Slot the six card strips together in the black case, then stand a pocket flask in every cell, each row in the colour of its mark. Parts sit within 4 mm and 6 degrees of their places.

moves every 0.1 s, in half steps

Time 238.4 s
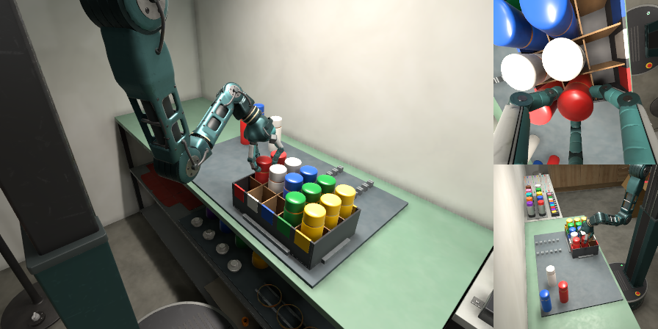C531 R514615447516599498402516512048t500469652i528516652m472516652e458583395

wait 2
Rt500510496i487491495m513493495
Rt500504499i495497499m505497499
Rt500499500i501500500m499500500
Rt500499500i501501500m499501500
Rt500498500i501501500m499501500
Rt500498500i502501500m498501500
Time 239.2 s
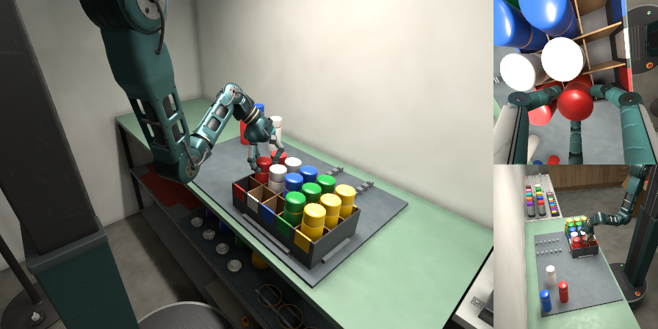C531 R514616447516599498402516512053t500466652i530518652m470517652e458583395

Rt500494500i505503500m495503500
R500494500t500489500i509505500m491505500
R500476500t500490500m492505500
R499456502503502499500
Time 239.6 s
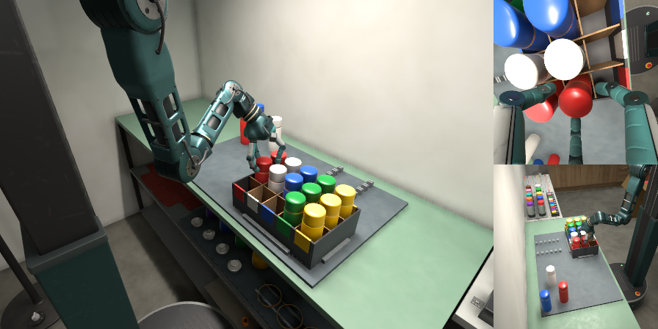C531 R514612447516599498402516512072t500455652i538522653m462522652e458583395

R502440510511508501500
R505438522521516501500t500499500
R511454536537528502500i501501500
R513474546549538504500
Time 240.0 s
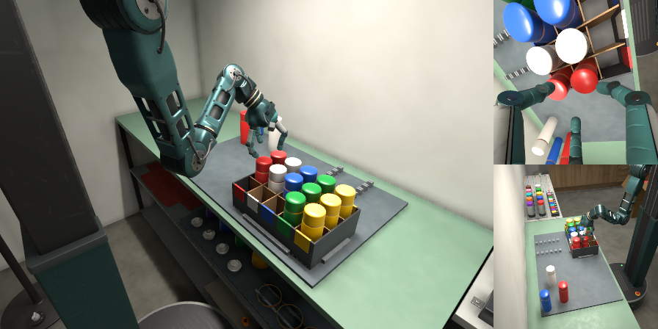C531 R515602453516598515405511528075t500454652i539523652m460523652e461582400

R516482550556544504500
R519480549556544504500
R523476544556544504500
R527472542556546504500
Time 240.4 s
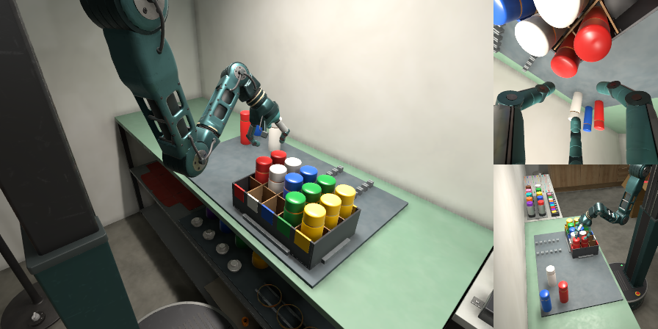C531 R520597463523586546418491557075t500454652i540523652m460523652e462582400

R530468534555548506500
R532464531555546506500
R535462524554546508500
R538462518554548508500
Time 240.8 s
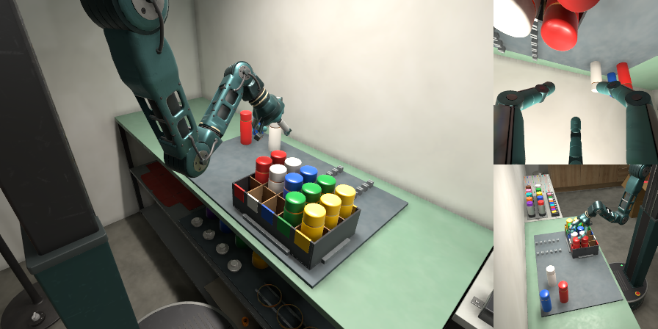C531 R527589470538566565442462572075t500454652i540523652m460523652e463582400

R539462512553550510500
R539462506553548510500
R540462499550548511500
R541462493549548513500
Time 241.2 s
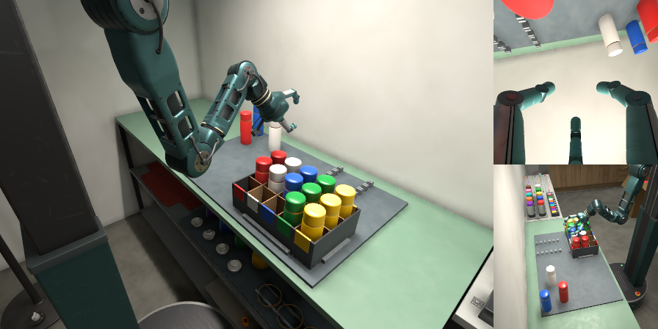C531 R535581471557544569470433568075t500454652i540523652m460523652e464581399

R542464487551550513500
R540468481551550513500
R538472476549550514500
R537474469549550514500
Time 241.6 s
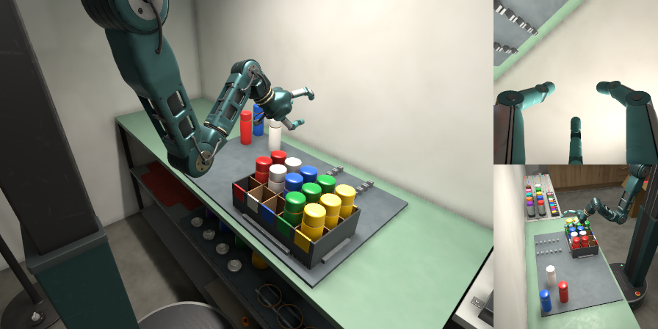C531 R544574466576528558498411545075t500454652i540523652m460523652e465581399

R534478465548552516500
R532484462549552519500
R528488460547550518500
R525494457547550518500
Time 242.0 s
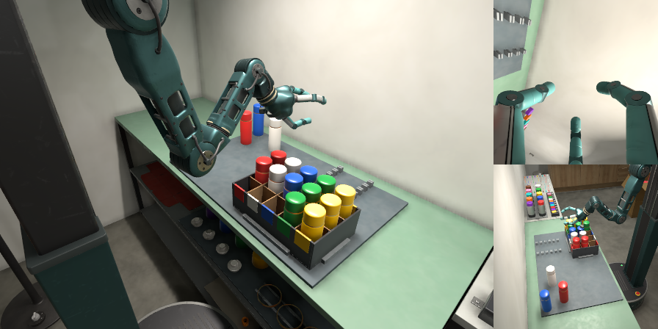C531 R551571458591523536520403510075t500454652i540523652m460523652e467581400

R520498454546552520500
R515502454545552522500
R511506454545552522500
R506512454545550522500
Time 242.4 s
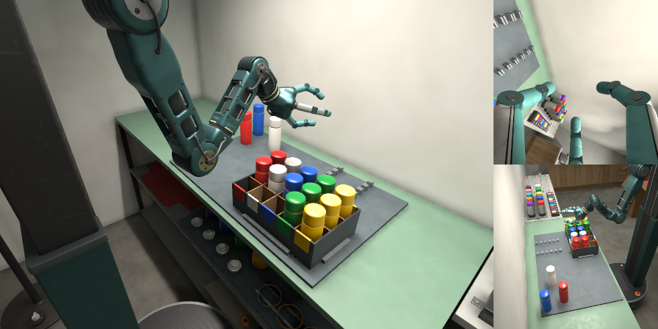C531 R554572448595529510531410469075t500454652i540523652m460523652e468581400

R501516456544550523500
R498520459543550525500
R491520463543552525500
R488524465543552525500
